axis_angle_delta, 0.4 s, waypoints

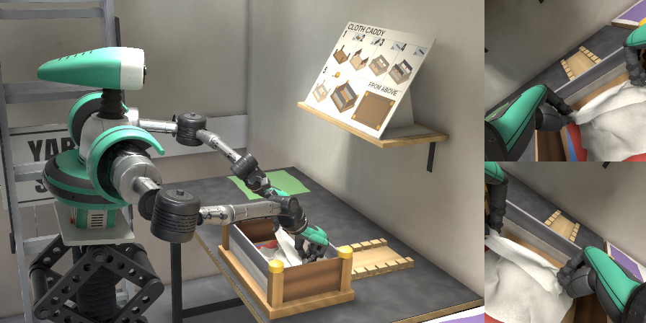R 490 -367 889, 0 12 -99, 100 1 0, 0, tips 18 41 122, 24 47 125, 6 44 123, -10 43 56, -22 42 51. L 490 -198 911, 1 -9 -100, -100 -1 -1, 0, tips 14 -39 125, 24 -49 125, 7 -51 127, -10 -43 56, -22 -42 51. Base. Camera -215 -1569 1660, 37 87 -34, 92 -38 2

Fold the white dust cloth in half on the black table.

right position: -1.0 -0.2 -0.9; rotation: -0.36 0.27 0.89 0.9; thumb: 0.2 3.0 -1.7; index: -0.7 -1.8 -0.9; middle: -0.2 -1.4 -1.0; ring: 0.0 0.0 0.0; little: 0.1 -0.1 0.1
left position: -0.8 -0.1 -1.7; rotation: -0.18 -0.73 -0.66 1.0; thumb: 0.7 -4.4 -2.5; index: -0.6 2.0 -1.1; middle: -0.3 2.2 -1.4; ring: 0.0 0.0 0.0; little: 0.0 0.0 0.0
base: 0.0 0.0 0.0
